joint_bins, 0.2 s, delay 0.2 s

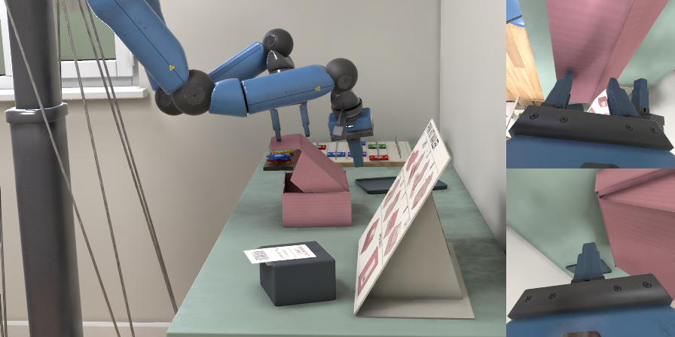R joints -10 29 72 19 -86 -72, 640 -46 144, 18 36 -91, -98 14 -14, 0. L joints -19 11 110 17 -105 -64, 489 10 200, 14 -34 -93, 99 3 14, 57. Torso joints 762. Base. Camera 531 -1939 517, -7 98 -20, 100 6 -4

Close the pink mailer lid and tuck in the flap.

124 148 79 133 145 114 6 128 128 127 128 128 128 155 128 128 128 128
